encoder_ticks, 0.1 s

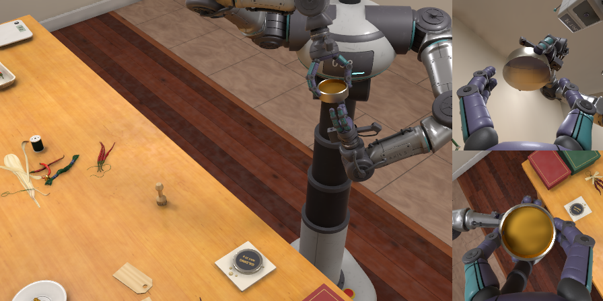R joints 138 36 80 119 106 68 -23, 307 -44 389, 48 28 -83, 33 -94 -13, 52, tips 0 -32 96, 8 31 97, -8 31 96. L joints 73 14 72 86 -112 93 103, 308 -33 359, -3 -35 94, -100 4 -1, 69, tips 0 41 96, 8 -40 97, -8 -40 97. Torso joints 483. Camera 1211 -114 994, -75 -12 -65, -13 99 -4
3620,2462,2955,3401,3254,2817,1786,52,0,-32,96,8,31,97,-8,31,96,2883,2209,2866,3032,779,3103,3216,69,0,41,96,8,-40,97,-8,-40,97,483

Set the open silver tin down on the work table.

3636,2512,2949,3395,3268,2852,1751,38,0,-6,90,8,9,93,-8,8,92,2883,2208,2866,3032,779,3103,3216,70,0,41,95,8,-40,97,-8,-40,97,483
